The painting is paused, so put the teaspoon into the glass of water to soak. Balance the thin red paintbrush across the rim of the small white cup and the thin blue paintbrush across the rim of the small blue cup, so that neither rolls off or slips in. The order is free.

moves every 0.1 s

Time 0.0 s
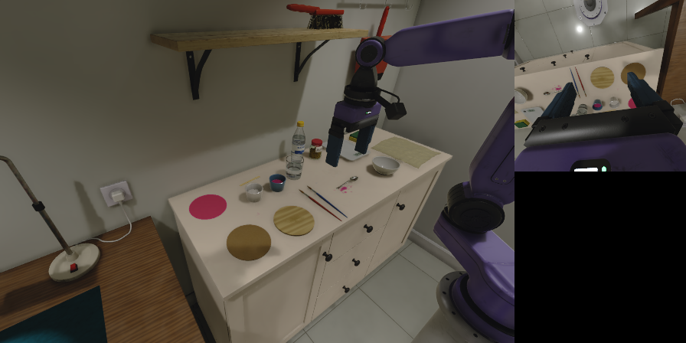C533 R554572375500600500417500444094e612507341

R500500500500500500460
R500505504500500500460
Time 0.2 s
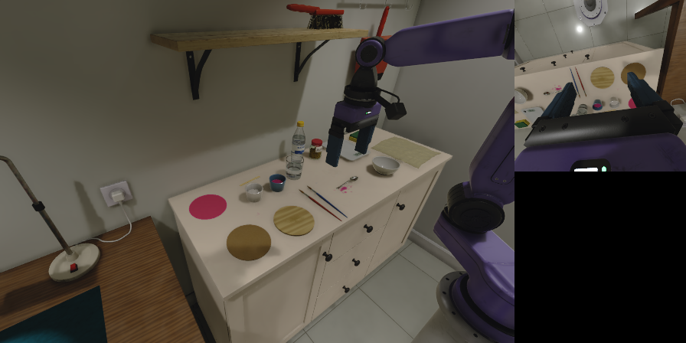C533 R554572376500600500417500444094e612507341

R501513510501500501460
R502523519
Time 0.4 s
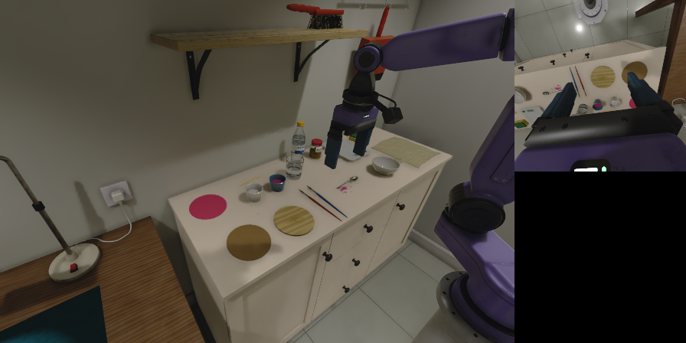C533 R554576379499600501417500444086e611507342

R503533527502500501500
R504538532502500501460
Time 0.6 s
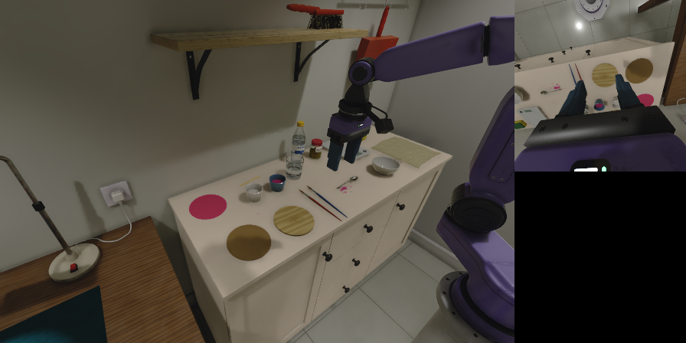C533 R555584385499600502417500444054e608507345

R504540534502499502474
R504542534503499502500
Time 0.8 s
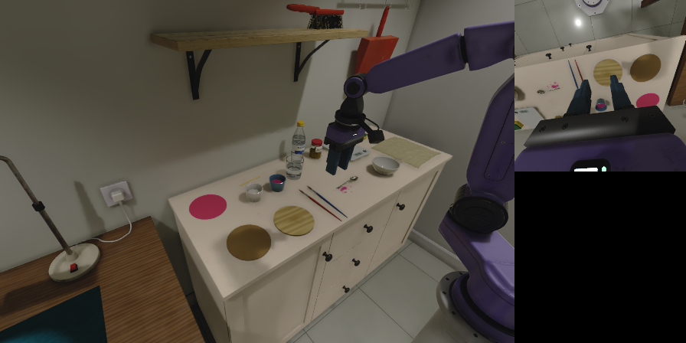C533 R556593393497600503418499443028e605508349

R504542534503500502500
R504541534503500502500
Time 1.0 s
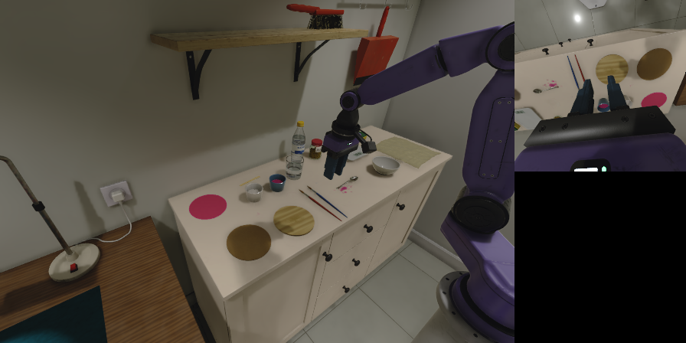C533 R557602400496600505418499443028e601509355

R504541535503500501500
R503542535503500501500
